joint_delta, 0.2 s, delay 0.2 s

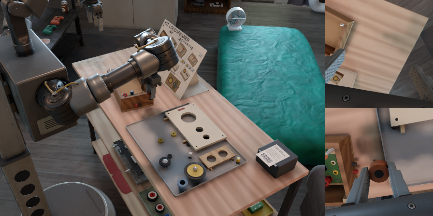R joints 108 13 -111 97 -71 15 -2, 522 -103 939, -1 0 -100, -7 -100 0, 31. L joints -39 140 44 100 -75 35 139, 504 384 1103, 0 0 -100, 0 100 0, 110. Torso joints 700. Base. Camera -167 -1147 1892, 45 62 -64, 81 -58 1

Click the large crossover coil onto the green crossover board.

R511431497376488549449469 L500500500500500501501500
